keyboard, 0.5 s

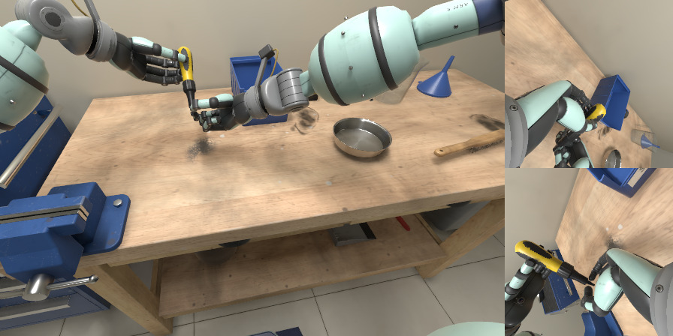R -135 268 441, -97 -6 -23, -19 80 57, 5, tips 17 33 106, 18 62 108, 7 43 69, -10 41 61. L -153 193 519, 94 23 25, 34 -70 -63, 20, tips 17 -36 125, 23 -71 126, 4 -69 128, -13 -64 122. Camera 1296, 0 70 71, 100 0 0

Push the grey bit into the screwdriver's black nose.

R> d1 f17 s13 x1 thumb 0 0 -1 middle 0 1 2 ring 0 -2 4 L> x15
